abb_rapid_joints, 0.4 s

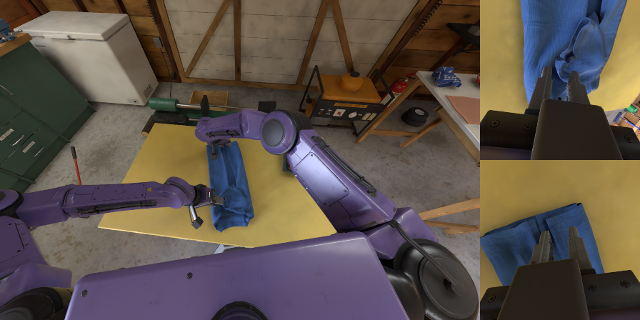R joints 100 -18 32 53 -51 -68 88, 614 -9 50, 34 -31 -89, -10 -95 30, 24. L joints 81 55 66 134 -107 -48 97, 326 54 54, 7 -50 -86, -5 -86 50, 24. Torso joints 780. Base. Head -8 58. Camera 119 -8 682, 53 -7 -85, -14 -99 0
T_ROB_R: MoveAbsJ [99.7,-18.2,32.2,53.4,-50.7,-68.3,87.6], vmax, fine, tool0;
T_ROB_R: g_MoveTo 24.4;
T_ROB_L: MoveAbsJ [80.8,54.5,65.6,133.5,-106.6,-47.8,96.8], vmax, fine, tool0;
T_ROB_L: g_MoveTo 23.8;
Set_torso [780.0];
Set_base [0.0,0.0,0.0];
Set_head [-7.9,57.9];

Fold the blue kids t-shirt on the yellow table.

T_ROB_R: MoveAbsJ [109.1,-7.8,38.0,71.8,-56.9,-61.8,77.2], vmax, fine, tool0;
T_ROB_L: MoveAbsJ [88.1,56.9,64.3,135.6,-94.5,-53.4,81.2], vmax, fine, tool0;
Set_torso [780.9];
